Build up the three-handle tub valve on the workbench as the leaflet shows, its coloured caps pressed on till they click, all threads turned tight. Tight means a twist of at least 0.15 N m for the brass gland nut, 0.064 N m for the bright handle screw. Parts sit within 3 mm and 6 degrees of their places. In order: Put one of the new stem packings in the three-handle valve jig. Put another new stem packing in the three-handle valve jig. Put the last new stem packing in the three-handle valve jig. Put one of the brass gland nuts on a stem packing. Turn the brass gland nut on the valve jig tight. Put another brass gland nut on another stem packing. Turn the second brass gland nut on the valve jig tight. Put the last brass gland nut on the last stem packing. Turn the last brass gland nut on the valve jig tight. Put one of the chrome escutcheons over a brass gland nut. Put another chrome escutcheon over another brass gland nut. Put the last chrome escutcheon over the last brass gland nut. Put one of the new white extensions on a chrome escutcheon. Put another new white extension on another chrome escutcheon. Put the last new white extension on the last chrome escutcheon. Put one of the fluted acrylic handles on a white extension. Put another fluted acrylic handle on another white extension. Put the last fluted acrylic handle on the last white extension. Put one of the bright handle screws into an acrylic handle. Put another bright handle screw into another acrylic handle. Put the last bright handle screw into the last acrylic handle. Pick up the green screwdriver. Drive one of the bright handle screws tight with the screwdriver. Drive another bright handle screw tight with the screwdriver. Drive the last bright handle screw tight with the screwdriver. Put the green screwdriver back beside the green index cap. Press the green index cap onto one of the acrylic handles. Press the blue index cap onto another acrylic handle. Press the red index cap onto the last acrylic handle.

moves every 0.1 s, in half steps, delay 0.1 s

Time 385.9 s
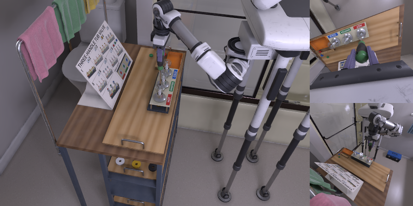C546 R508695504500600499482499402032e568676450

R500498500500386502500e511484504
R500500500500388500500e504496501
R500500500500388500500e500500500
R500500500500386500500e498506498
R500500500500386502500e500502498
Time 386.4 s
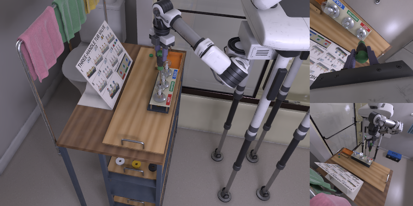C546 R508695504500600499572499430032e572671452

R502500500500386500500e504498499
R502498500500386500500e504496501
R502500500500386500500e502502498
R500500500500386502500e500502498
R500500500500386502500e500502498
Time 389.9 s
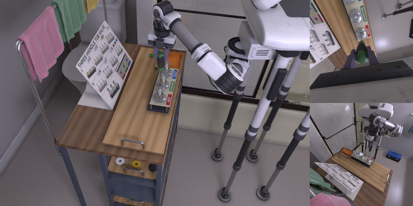C546 R508696504500600500593500462032e569677450

R500502500500616500500e500500500
R500502500498616500500e500500500
R500502500498616500500e504494501
R498502500498616500500e494508499
R498502500500616500500e492510499
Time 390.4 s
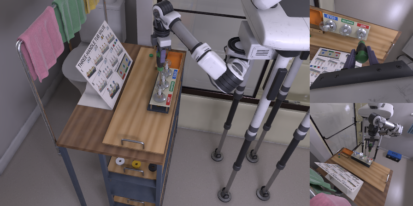C546 R508696504500600500517500402032e569676450

R498502500500616500500e484520497
R500498500500588500500
R500492500498538502500
R500488500498478502500
R500490500500426502500e531456508
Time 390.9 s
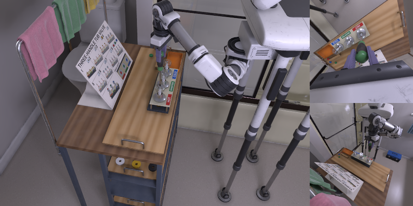C546 R508695504500600499453499412032e566680450

R500496500500396500500
R500500498500386500500e535458508
R500500500500386500500e515484505
R500498500502388502500e502502498
R500498500502388500500e500504498
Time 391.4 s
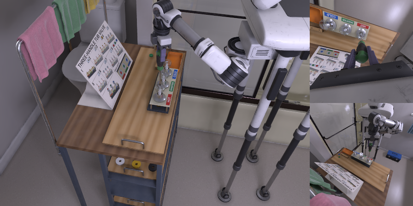C546 R508695504500600499540499408032e572670452

R502500498500386500500e502500498
R502500500500386500500e500500500
R500500500500386500500e498504498
R500500500500386500500e498504498
R500500500500386500500e502500500
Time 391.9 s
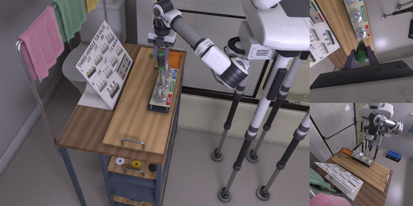C546 R508695504500600499599500483032e572671451

R502498500500386502500e502500500
R502498500500386502500e498504498
R500500500500386500500e500498500
R500500502500386500500e502496502
R500500502500386500500e502496502
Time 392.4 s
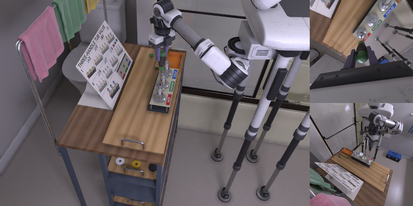C546 R508695504500600499568500573032e572671451

R500498500500386502500e500500500
R500500500500386500500e500500500
R500500500500386500500e500500500
R500500502500386500500e500500500
R500500500500386502500e502498500
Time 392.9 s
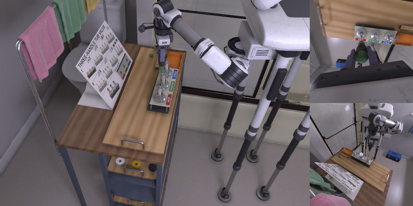C546 R508695504500600499476501597032e573671452

R500500500500386500500e504496501
R500498500500386500500e502498500
R500498500500410500500e504494503
R500500500500452500500
R500500500
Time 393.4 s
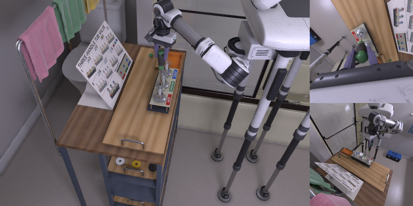C546 R508695504500600499409500542032e573670452

R500500500500498500500
hold
hold
R500506502
R500512502500508500500
R500510500500544500500
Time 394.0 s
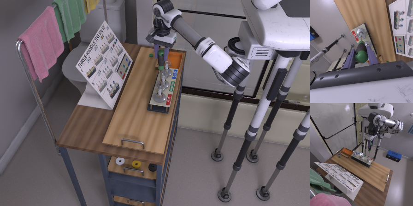C546 R508696505500600499408500540032e574669452

R500504498500586500500
R500502498500610500500e476536489
R500502498500616500500e491514496
R500502498500616500500e498504498
R500502500500616500500e498502500
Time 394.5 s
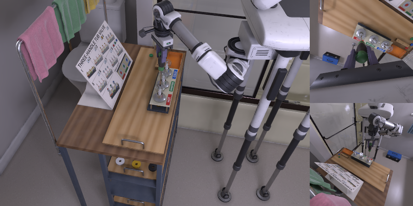C546 R508696504500600499465500594032e569676450

R500502500500614500500e502498500
R500502500498616500500e504496501
R500502498500616500500e496506499
R500502498500616500500e496504499
R498502498498616498500e500500500
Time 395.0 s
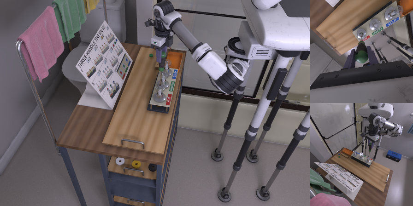C546 R509696504499600500560501580032e569676450

R500502500498616500500e500498502
R500502500498616500500e498502500
R498502498500616500500e502498500
R498502498500614500500e504494501
R498502500498614500500e500498500
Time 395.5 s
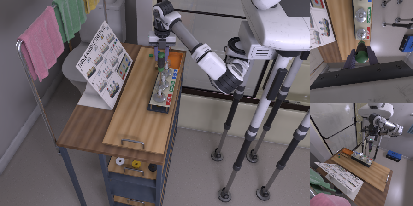C546 R508696504500600500600500491032e569677450

R500502500498616500500e498500502
R498502500498616500500e502496502
R498502500500616500500e506494501
R498502500498616500500e496504499
R500502500498616500500e496504499
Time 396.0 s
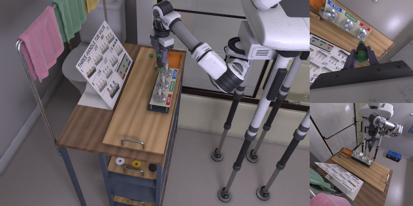C546 R508696504500600500546500411032e569676450

R500502500500616500500e490510498
R500502500500616500500e494508499
R500500500500608500500
R500496500498562500500
R498490500500508500500e499492504
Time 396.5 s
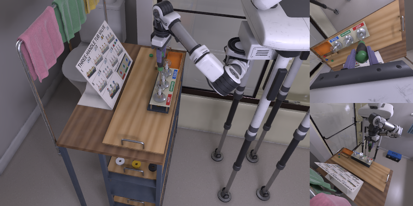C546 R508696504500600500453500412032e567679450

R500488500500450502500
R502492500500410502500
R500498498500390500500
R500500500500386500500e521472506
R500500500500386500500e508490501
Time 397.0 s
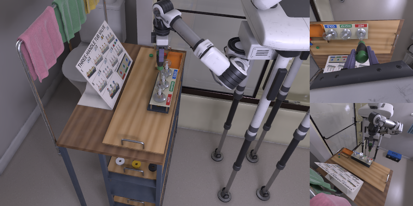C546 R508695504500600499511499401032e572672451

R500500500500388500500e502498500
R500500498502386500500e500504498
R502498498500386500500e498506498
R502498500500386500500e500502500
R500500500500386500500e502498500
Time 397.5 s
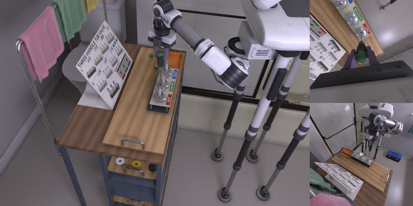C546 R508695504500600499589499455032e572671451

R500500500500386502500e500502498
R500500500500386502500e496504497
R502500502500386500500e500500500
R502500502500386500500e502498500
R500500500500386500500e500502500
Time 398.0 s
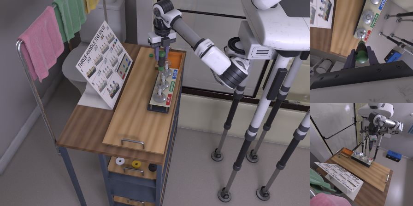C546 R508695504500600499586500550032e572671451

R500498500500386500500e502500500
R500498500500386500500e502498500
R500498502500386502500e502498500
R500500500500386502500e500500498
R500500500500386500500e500500500
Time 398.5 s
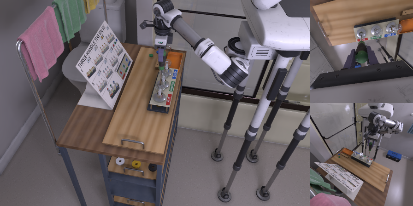C546 R508695505500600499505501600032e573671451

R500500500500386500500e498500500
R500500502500386500500e500500502
R500500502500386500500e504494503
R500500500500394500500e506492503
R500506500500430500500
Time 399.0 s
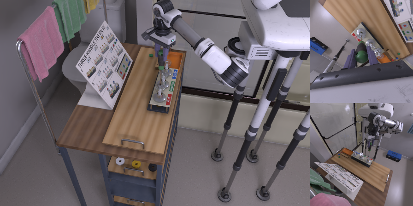C546 R508695505500600499419501559032e573670452

R500512500500478500500
R500510500500540500500
R500504500500586500500
R500502498500610500500e469540490
R500502498500616498500e487520496
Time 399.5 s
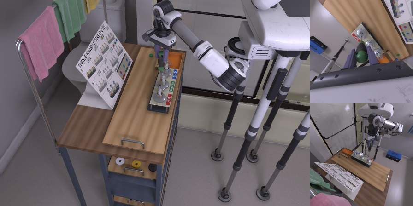C546 R508696505500600499430501572032e571674450

R500502498500616500500e502502498
R500502500500616500500e504496501
R500502500500616500500e500498500
R500502500500616498500e498502500
R500502498500616500500e496504499
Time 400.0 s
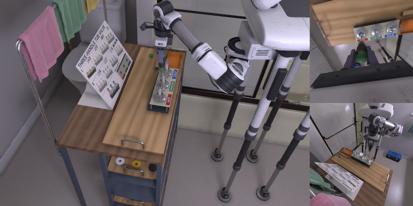C546 R508696504500600499524501597032e569676450

R500502498500616500500e496506499
R500502498498616500500e496504499
R500502500498616500500e500496502
R498502500498616500500e504492503
R498502498498616500500e500498502
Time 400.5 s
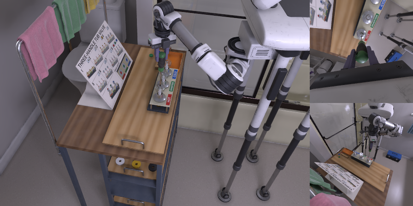C546 R509696504500600500595501531032e569677450

R498502498498614500500e498502500
R498502498498614500500e502496500
R498502500498616500500e504492503
R498502500498616500500e496506499
R498502500500616500500e496504499
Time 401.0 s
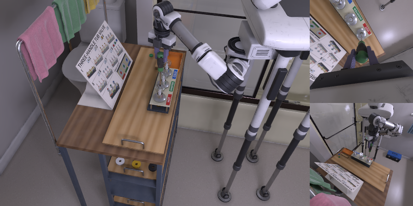C546 R508697504500600499577500436032e569676450

R498502500500616500500e500500500
R500502500500616500500e502498500
R500502500498616500500e498502500
R500502500498616500500e484520497
R500502500498608500500e474530497
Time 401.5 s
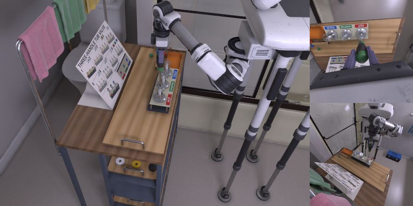C546 R508697504500600500487500401032e569677450

R500502500500570500500
R500502500500530500500
R500502500
hold
hold
R500496500500490500500
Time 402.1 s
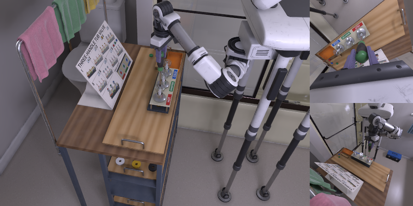C546 R508696504500600500447499415032e565681449

R500490500500478500500e513476504
R500488500500444500500e527460507
R500492500500410500500e539448511
R500498498500390500500e539452511
R500498500500386500500e523472506
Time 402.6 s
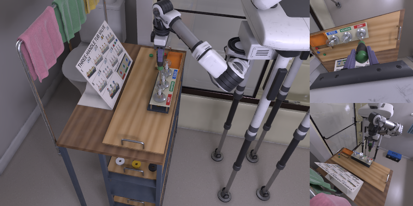C546 R508695504500600499491499400032e569675451

R500500500500386500500e504494501
R500500500500386500500e496506497
R500500498500386500500e502502498
R502498500500386500500e504496501
R502498500500386502500e504498501
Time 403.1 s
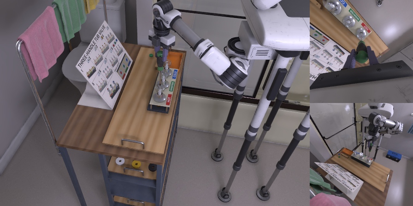C546 R508695504500600499579499438032e572671451

R500500500500386502500e504496501
R500500500500386500500e504496501
R502500500500386500500e500500500
R502500500500386500500e498504498
R500500500500386500500e500500500
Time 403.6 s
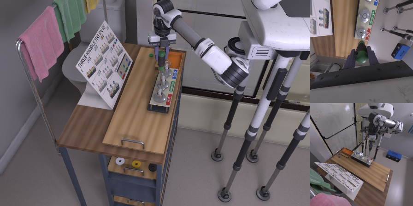C546 R509695504500600499595500532032e573670452

R500498500500386500500e502496500
R500500500500386502500e500502500
R500500500500386502500e498504498
R500500502500386500500e500500500
R500498502500386500500e500496502
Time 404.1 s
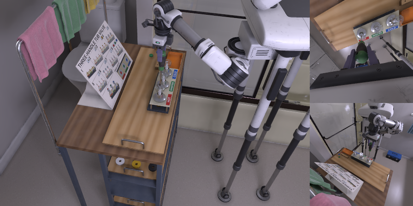C546 R508695504500600499524501597032e573671451

R500500502500386500500e498502500
R500500500500386500500e496504499
R500500500500386500500e500500500
R500498500500386500500e502498500
R500500500500394502500e504494503
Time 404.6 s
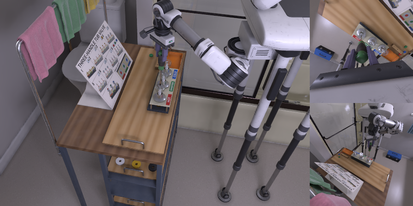C546 R508695505500600499432501573032e572671451

R500506500500430500500
R500512500500478500500
R500510500500540500500
R500504500500586500500
R500502500500610498500e471536491
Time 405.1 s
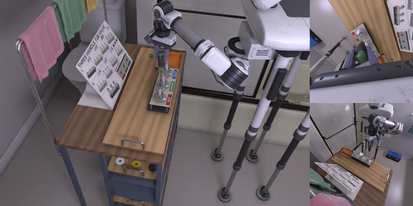C546 R508697505500600499418500557032e573672451

R500502500500616498500e489516496
R500502498500616500500e498506498
R502502498500616500500e500504498
R500502498500616498500e502498500
R500502500498616498500e504494501
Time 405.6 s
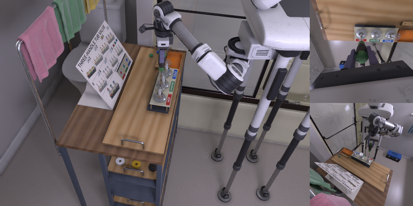C546 R509697504499600500504501600032e569677450

R500502500498614500500e502498500
R500502498498614500500e500500500
R498502498500616498500e504498501
R498502498500616498500e496504499
R500502498498616500500e494506499
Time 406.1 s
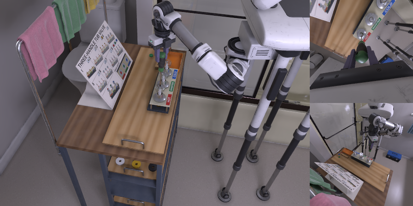C546 R508697504500600500587500550032e569676450

R500502500498616500500e498500500
R498502500498616500500e504494503
R498502500498616500500e500498502
R498502498500616500500e500500500
R498502500500616500500e502496500
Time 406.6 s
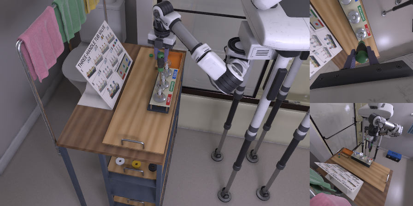C546 R508697504500600499588500453032e569677450

R500502500500614500500e504494501
R500502500498616500500e500498502
R500502500498616500500e498502500
R498502500500616500500e490512498
R498502500500616500500e490512498
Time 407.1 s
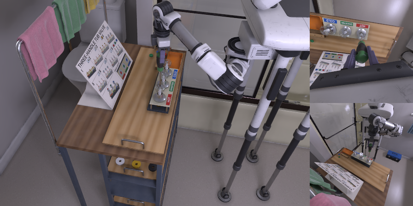C546 R508697504500600500507500400032e569676450

R498500500498606500500
R500494500498562500500
R500490500500508500500
R500490500500450502500e526466505
R500494500500410502500e541448510
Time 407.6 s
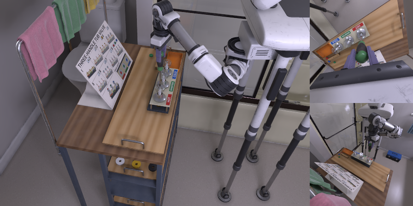C546 R508696504500600499457500410032e566680450

R502496500500390500500e539452509
R500498500500388500500e519476506
R500500498500386500500e508490501
R500500500500386500500e504498501
R502500500500386500500e500504498
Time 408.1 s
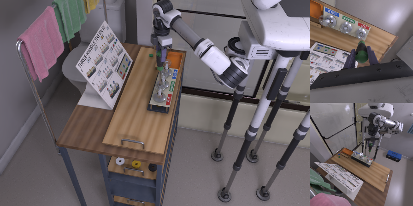C546 R508695504500600499549499413032e572671451

R500500500500386502500e498506498
R500500500500386502500e500502498
R502498500502386500500e502498500
R502498500502386500500e502498500
R500500500500386500500e502498500
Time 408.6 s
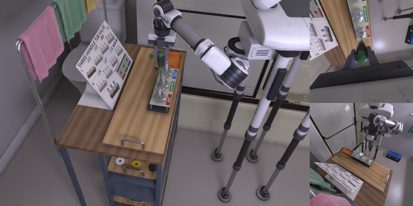C546 R508695504500600500600500493032e572671451

R500500500500386500500e500500500
R500500500500386500500e502498500
R502500500500386500500e502498500
R502500500500386500500e502498500
R500500500500386502500e502498500
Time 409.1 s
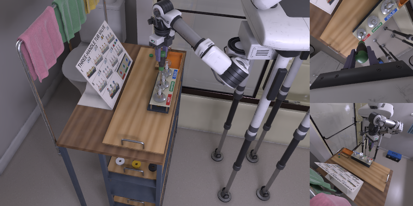C546 R509695504500600500560500580032e573671451

R500498500500386500500e498500500
R500498502500386500500e496502501
R500500502500386500500e498500502
R500500500500386500500e502498502
R500500500500386500500e498500500
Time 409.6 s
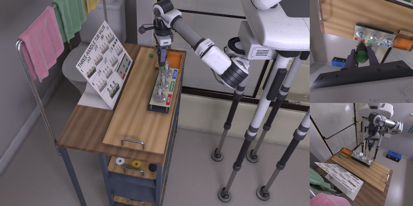C546 R508695505500600499466501594032e573671451

R498500500500386500500e496504499
R498500500500394500500e502496502
R500500500500430500500
hold
hold
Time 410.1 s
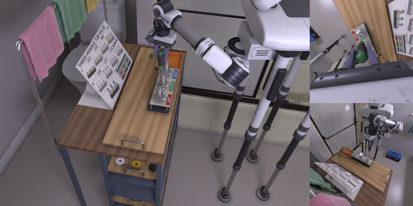C546 R508695504500600500409500540032e573670452

R500500500500500500500
hold
R500502500
R500508500
R500512500500524500500
R500508500500566500500
R500502500500600500500
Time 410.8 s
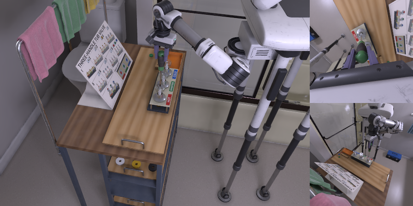C546 R508697504500600499410500545032e573671451

R500502500500614498500e477530492
R500502498500616498500e494508497
R502502498500616500500e506496499
R502502498500616500500e504498501
R500502500498616498500e500500500
